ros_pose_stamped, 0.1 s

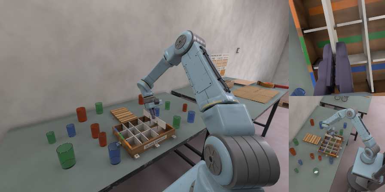R 502 -116 97, -46 -1 -89, -1 100 0, 3. Base. Camera -4 315 476, 76 -54 -35, -58 -82 1
pose: {position: {x: 0.5022, y: -0.1161, z: 0.0965}, orientation: {x: 0.004, y: -0.972, z: 0.002, w: 0.235}}
gripper: {position: 0.0030}
base: {forward: 0.0000, left: 0.0000, turn_left: 0.000}

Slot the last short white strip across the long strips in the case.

pose: {position: {x: 0.5014, y: -0.1166, z: 0.0915}, orientation: {x: 0.005, y: -0.972, z: -0.002, w: 0.237}}
gripper: {position: 0.0000}
